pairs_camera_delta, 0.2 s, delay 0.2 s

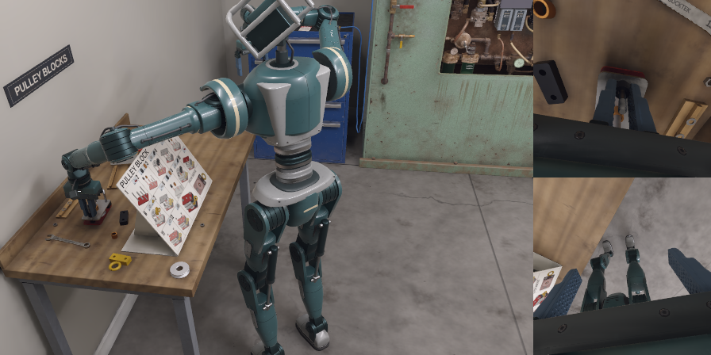R -54 -427 1883, 4 83 56, 81 -35 46, 110. L -604 119 1641, 4 83 55, -99 -4 13, 16. Base. Camera 1042, -4 -83 -56

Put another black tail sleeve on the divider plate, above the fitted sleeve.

R: position x=+0 y=+0 z=+0 | L: position x=+0 y=+4 z=+3 rotation rx=+0.1 ry=+0.0 rz=+0.1 grip=+10 | base forward=+0 left=+0 turn_left=+0.0
